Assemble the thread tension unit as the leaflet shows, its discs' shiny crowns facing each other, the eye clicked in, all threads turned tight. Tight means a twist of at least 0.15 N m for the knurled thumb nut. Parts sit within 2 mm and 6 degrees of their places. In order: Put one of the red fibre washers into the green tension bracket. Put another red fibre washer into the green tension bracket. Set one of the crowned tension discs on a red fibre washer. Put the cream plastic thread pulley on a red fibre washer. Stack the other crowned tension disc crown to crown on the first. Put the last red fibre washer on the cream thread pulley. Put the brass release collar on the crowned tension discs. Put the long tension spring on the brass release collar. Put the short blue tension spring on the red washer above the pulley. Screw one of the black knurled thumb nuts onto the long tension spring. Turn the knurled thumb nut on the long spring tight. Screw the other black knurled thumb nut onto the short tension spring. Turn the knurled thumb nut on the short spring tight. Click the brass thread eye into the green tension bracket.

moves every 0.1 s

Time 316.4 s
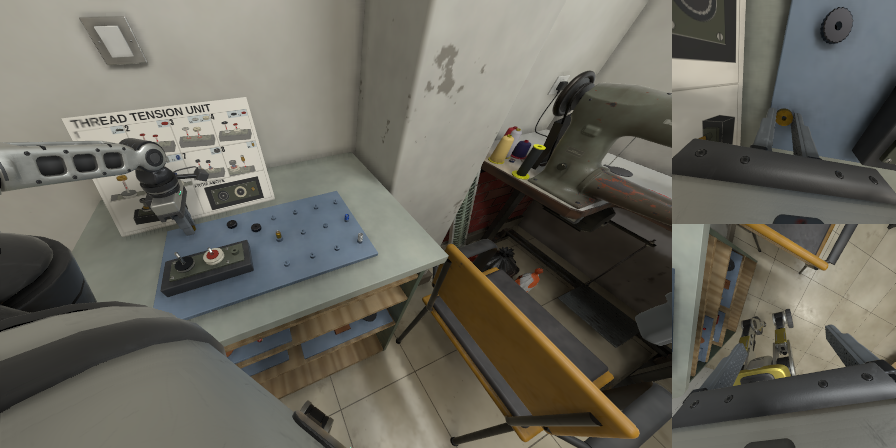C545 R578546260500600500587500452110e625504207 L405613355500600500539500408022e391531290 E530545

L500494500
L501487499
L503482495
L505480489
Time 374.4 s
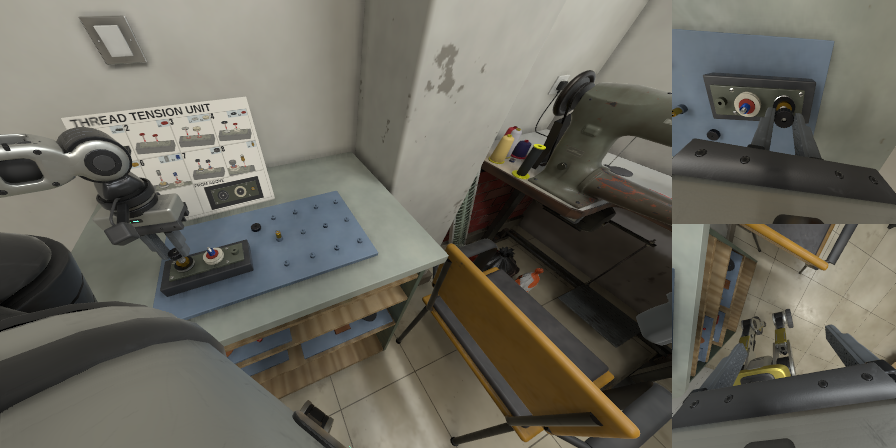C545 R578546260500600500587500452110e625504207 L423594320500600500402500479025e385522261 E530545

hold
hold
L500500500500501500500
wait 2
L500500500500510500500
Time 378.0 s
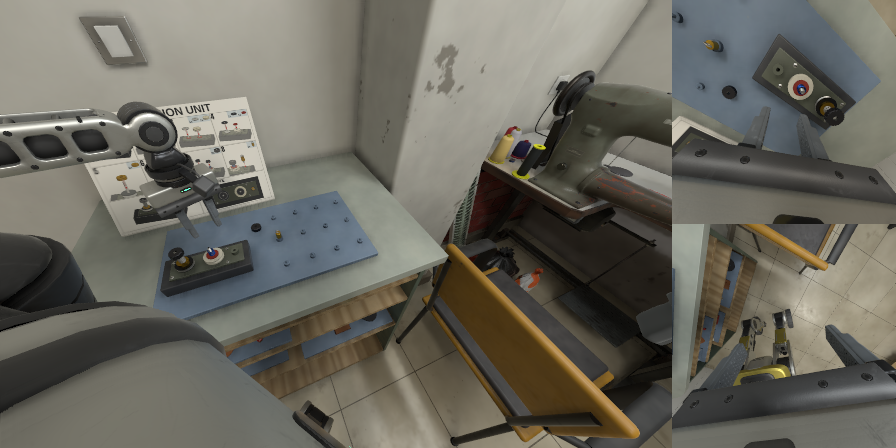C545 R578546260500600500587500452110e625504207 L435592336500600500439500421038e388527281 E530545

L521516528500441500500
L521517528500441501500
L521518528500442501500
L520518527501443500500
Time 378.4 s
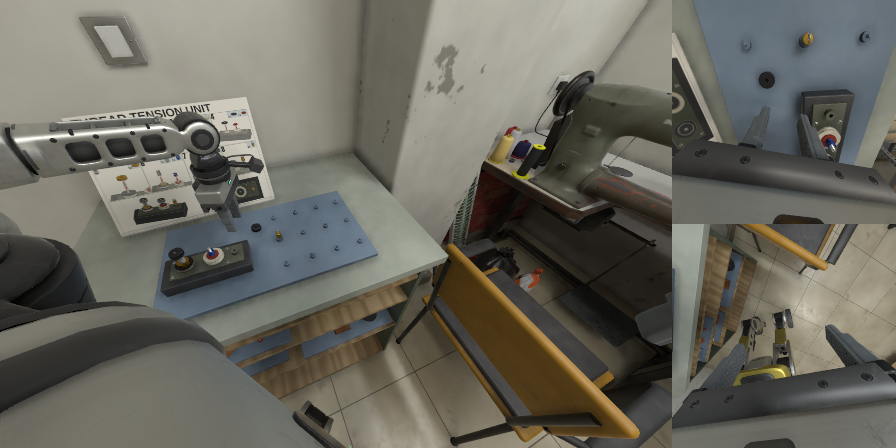C545 R578546260500600500587500452110e625504207 L444599349500600499521499402038e394532296 E530545

L517517524501450500500
L514515519501459500500
L510513513500471500500
L506511508500483500500
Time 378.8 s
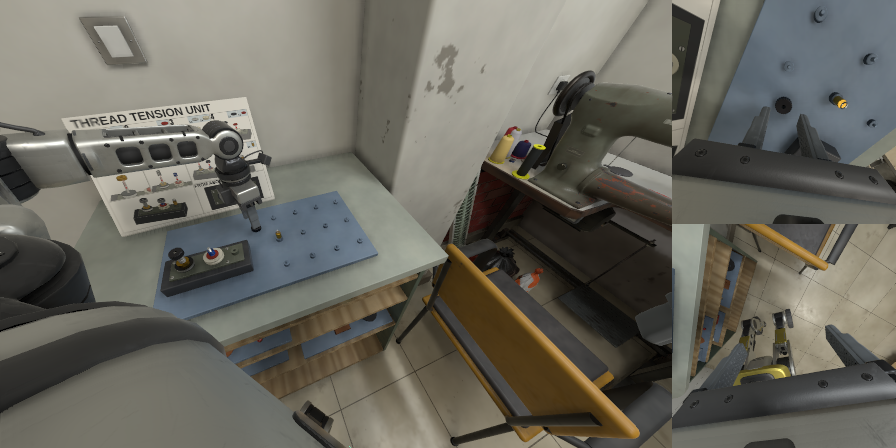C545 R578546260500600500587500452110e625504207 L449606356500600499569500427038e400536305 E530545

L502506504501492500500
hold
L500500499500500500500
hold
L500500500
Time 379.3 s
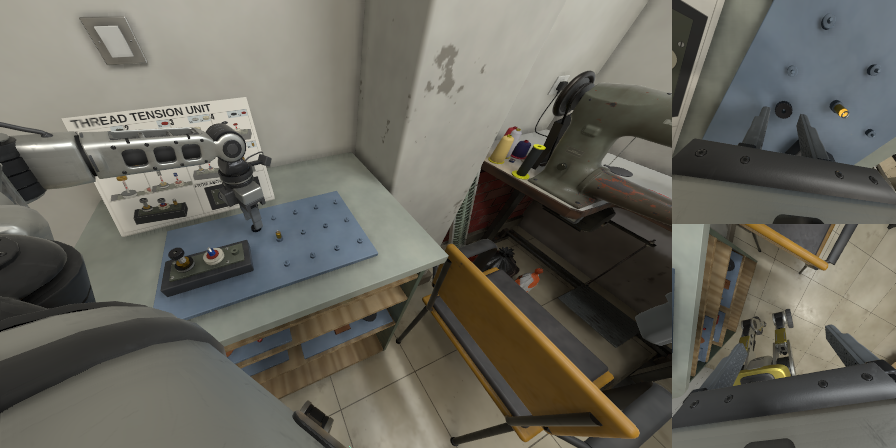C545 R578546260500600500587500452110e625504207 L450607357500600500571500430038e401537306 E530545

hold
hold
L500504500
L500508500
L500512500
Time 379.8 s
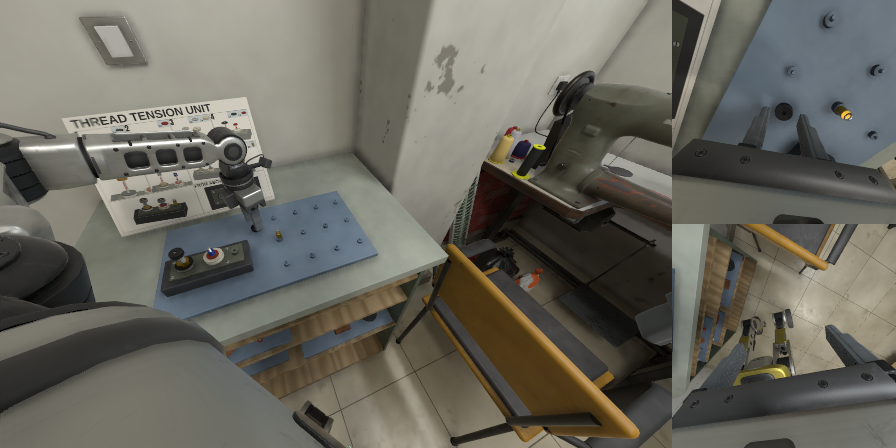C545 R578546260500600500587500452110e625504207 L450609357500600500571500430038e401537306 E530545

L500514500
L500510500
L500504500
L500501500
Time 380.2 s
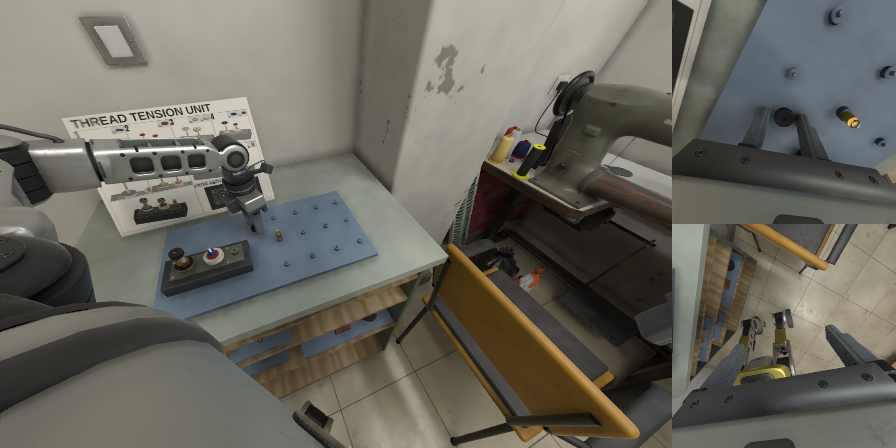C545 R578546260500600500587500452110e625504207 L450612357500600500571500430038e401538307 E530545

hold
L500500500500500500474
hold
hold
L500500500
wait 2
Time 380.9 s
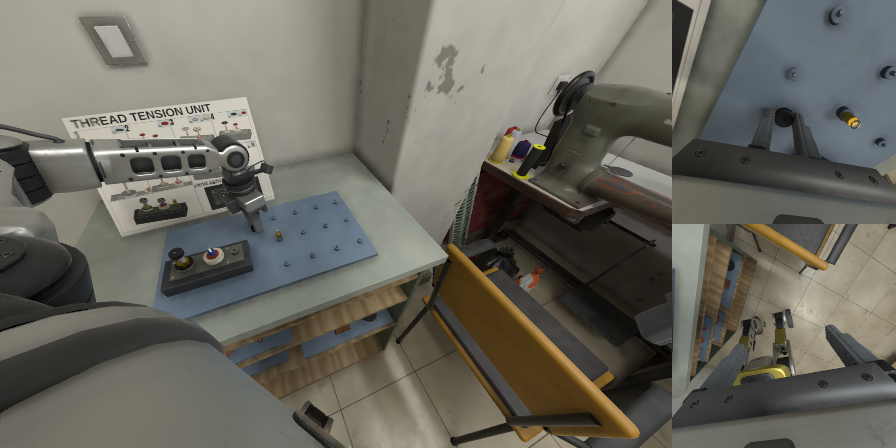C545 R578546260500600500587500452110e625504207 L450612357500600500571500430025e401538307 E530545

L499492497500493500500
L497483493500484500500
L495476488500471500500
L492474483500458500500
